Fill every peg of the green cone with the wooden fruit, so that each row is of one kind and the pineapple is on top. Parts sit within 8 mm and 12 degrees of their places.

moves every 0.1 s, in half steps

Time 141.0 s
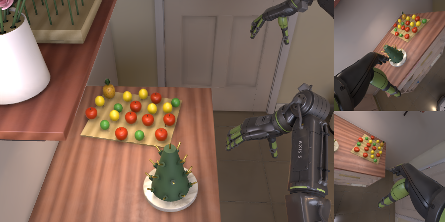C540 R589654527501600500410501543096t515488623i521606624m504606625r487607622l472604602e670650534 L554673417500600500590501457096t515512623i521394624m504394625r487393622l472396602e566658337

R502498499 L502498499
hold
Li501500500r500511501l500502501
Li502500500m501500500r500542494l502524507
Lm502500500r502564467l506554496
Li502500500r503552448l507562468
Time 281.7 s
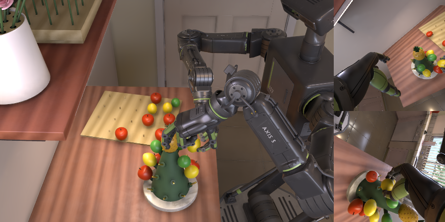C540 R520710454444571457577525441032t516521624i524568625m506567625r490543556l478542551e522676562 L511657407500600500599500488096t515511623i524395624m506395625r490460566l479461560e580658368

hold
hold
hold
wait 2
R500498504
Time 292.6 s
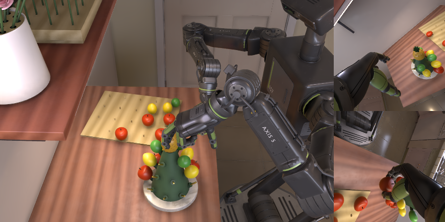C540 R524721485435574484568548445041t515516624i524573626m506571625r490543556l478542551e528678580 L511657407500600500599500488096t515511623i524395624m506395625r490460566l479461560e580658368

R528502399499502514500t501520496
R527502397498504513500
R524504399498504513500
R521504399499504514500
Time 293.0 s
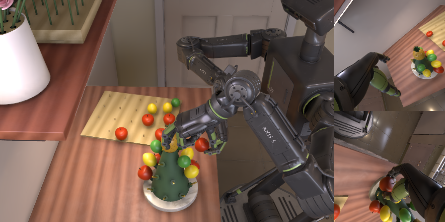C540 R529721462427567486561555443041t515516624i524573626m506571625r490543556l478542551e521679553 L511657407500600500599500488096t515511623i524395624m506395625r490460566l479461560e580658368

R516506399498506515500
R514504403498508515500
R509504410497508514500
R505504420497506511500
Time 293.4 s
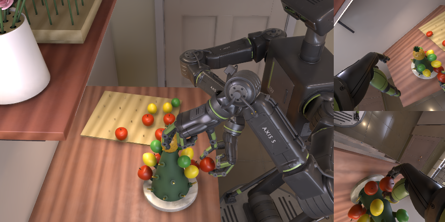C540 R531722441420559490551560438041t515516624i524573626m506571625r490543556l478542551e523679528 L511657407500600500599500488096t515511623i524395624m506395625r490460566l479461560e580658368

R503506431499506510500
R499506444498504508500
R495508468
R490510487498500501500
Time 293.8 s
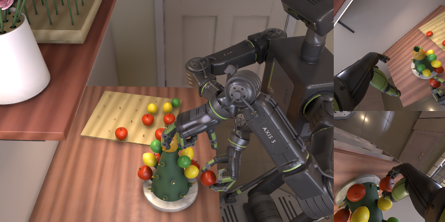C540 R530724431417555492547562437041t515516624i524573626m506571625r490543556l478542551e527680516 L511657407500600500599500488096t515511623i524395624m506395625r490460566l479461560e580658368

R492506498t500517497i499490498m500492498
R498502501t500514498i499491498m500493498
R501500502
hold
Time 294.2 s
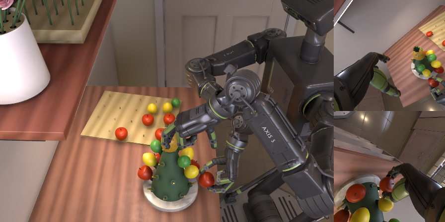C540 R529725430417555492547561437041t514516624i524573625m506571625r490543556l478542551e527681516 L511657407500600500599500488096t515511623i524395624m506395625r490460566l479461560e580658368

Ri499492499
hold
hold
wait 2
R500496504
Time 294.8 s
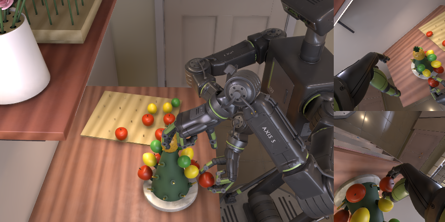C540 R529725430417555491547561437041t514516624i524573626m506571625r490543556l478542551e527681516 L511657407500600500599500488096t515511623i524395624m506395625r490460566l479461560e580658368

hold
R502498503
hold
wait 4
R495500508
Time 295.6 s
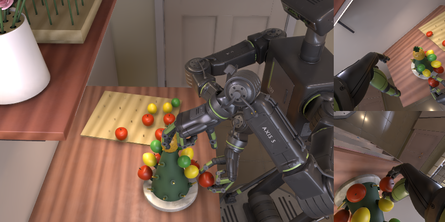C540 R529725431417555491547561437041t514516624i524573626m506571625r490543556l478542551e527681517 L511657407500600500599500488096t515511623i524395624m506395625r490460566l479461560e580658368

R488504512500502500500
R486508511
R488510507
R490510506
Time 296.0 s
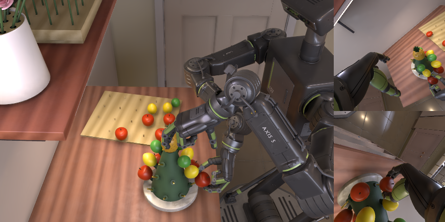C540 R526728432417555492547561436041t514516624i524573626m506571625r490543556l478542551e526682519 L511657407500600500599500488096t515511623i524395624m506395625r490460566l479461560e580658368

R489510504
R489510504
R488510507e501514506
R488510507e502522508
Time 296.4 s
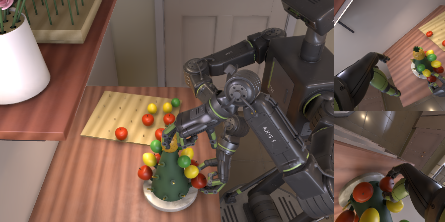C540 R523730433417555492547562436041t514516624i524573626m506571625r490543556l478542551e526684520 L511657407500600500599500488096t515511623i524395624m506395625r490460566l479461560e580658368

R490510506e503522505
R493508504e502516503
R499500503e502506499
Rt502514498i499491498
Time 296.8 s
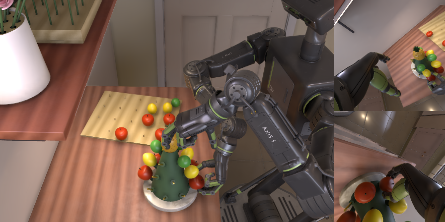C540 R522732433417555492546561436041t514516624i524573626m506571625r490543556l478542551e526687522 L511657407500600500599500488096t515511623i524395624m506395625r490460566l479461560e580658368

hold
hold
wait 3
Rt500508499i499495499m500496499 Lt500484501i500514501m500511500
R504496502t500501500i500499500m500499500 Lt500483501i500515501m500512500
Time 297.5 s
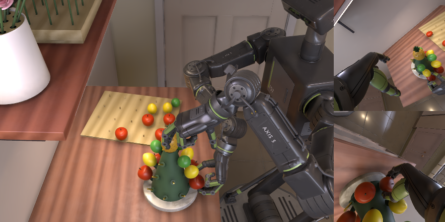C540 R522732433417555492546561436041t515516624i524573626m506571625r490543556l478542551e526687522 L511657407500600500599500488096t515508624i524398625m506397625r490460566l479461560e580658368

Rt500498500i500502500m500502500 Lt500485501i500513500m500512500
R504494502t500496500i500504500m500504500 Li500504500m500510500
R505494501t500492500i500511500m500512500r500499502l500499501 Lt500497500i500504500m500505500
R507492500t500493500m500511500r500498504l500498504 Lm500505500
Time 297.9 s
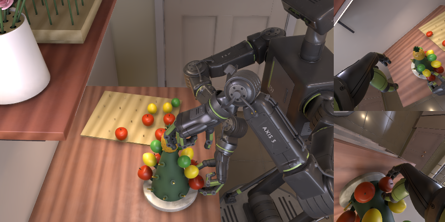C540 R522731433417555492546561436051t515511624i524578626m506576626r490543556l478542551e526687521 L511657407500600500599500488067t515493624i524411626m506411625r490460566l479461560e580658368

R517484497t500498500i499506500r500497505l501498506 Lt500495500i500502500m501500500r500500499
R526470496t500502500m500502500r500498506l500500504 Lt500499500
R533454501498502497500i499499500r500500504l501500502 Lt500501500i500501500m500501500
R530442510493508492500r500501504l500500502
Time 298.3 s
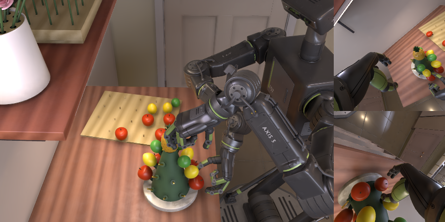C540 R527726433417556492547561436059t515509624i523584626m506584626r490540563l478540556e526684519 L511657407500600500599500488064t515491624i524413625m507412625r490460566l479461560e580658368

R517436527487516487500r500500502e486458520
R500436542484522482500r500500502l500500502e481440537
R488438549481522481500e481448554
R483442553480524479500r500500501l501500501e483468564
